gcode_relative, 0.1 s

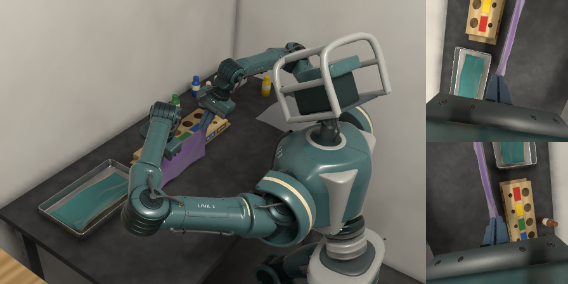R 436 -54 192, 30 20 -93, 95 -2 30, 2. L 445 162 192, 29 -22 -93, -95 2 -30, 2. Base. Camera -253 991 1031, 43 -69 -58, -83 -55 4

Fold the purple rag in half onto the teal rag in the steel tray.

T1 G91 G1 X0.0 Y0.0 Z0.0 A0.0 B0.0 C0.0 S0.4
T2 G91 G1 X0.0 Y0.0 Z0.0 A0.0 B0.0 C0.0 S0.0
M100 (base) 0.0 16.5 0.0
